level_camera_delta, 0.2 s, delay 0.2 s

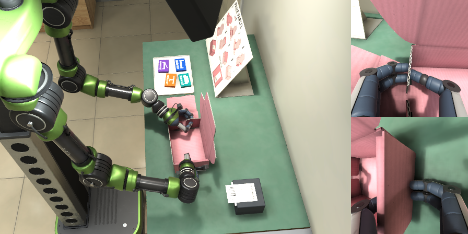R 29 1421 766, 18 85 50, 25 45 -86, 9, tips 0 -18 129, 12 9 128, -12 8 127. L 37 1394 991, 85 53 6, 7 0 -100, 0, tips 0 6 127, 12 -8 129, -12 -8 131. Base. Camera 1434, -3 80 59, 100 3 0

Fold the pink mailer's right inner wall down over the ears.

R502501500472508494503t500498500i500501500m500501500 L501508499500500498500t500490494i500510495m500511494 B500500500
